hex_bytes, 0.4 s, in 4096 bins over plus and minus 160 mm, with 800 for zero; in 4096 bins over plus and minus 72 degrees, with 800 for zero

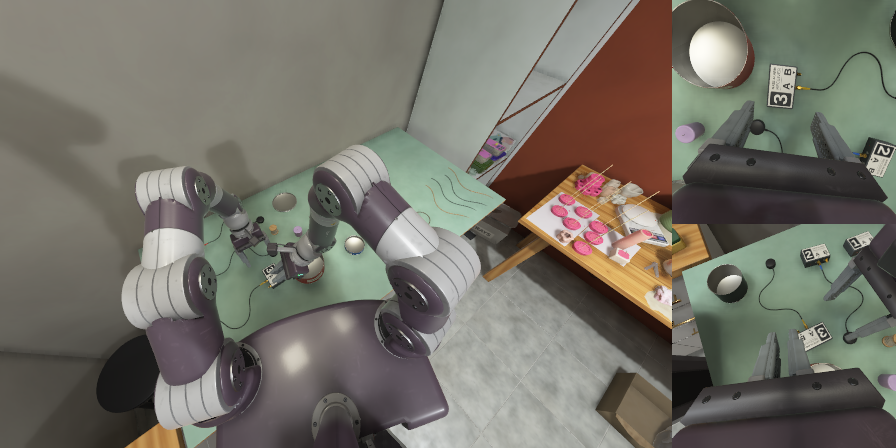R -182 663 256, -65 75 -16, -33 -8 94, 16. L -273 730 353, 19 95 -27, -84 2 -54, 80. Base. Camera 844, 0 83 56, 100 0 0

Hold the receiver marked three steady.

9717B7B3972D8A29D9D487127F8994814869793262800800800
